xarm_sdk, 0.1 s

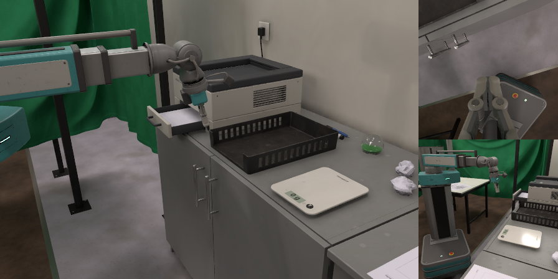R 543 404 188, 18 14 -97, 46 -89 -5, 0. Camera 865 -553 571, -29 87 -40, 95 30 -4
arm.set_servo_cartesian([542.7, 404.3, 188.5, -177.3, -12.9, 26.9])
arm.set_gripper_position(0)

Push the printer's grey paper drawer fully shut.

arm.set_servo_cartesian([502.6, 434.6, 190.1, -176.9, -14.6, 29.8])
arm.set_gripper_position(4)
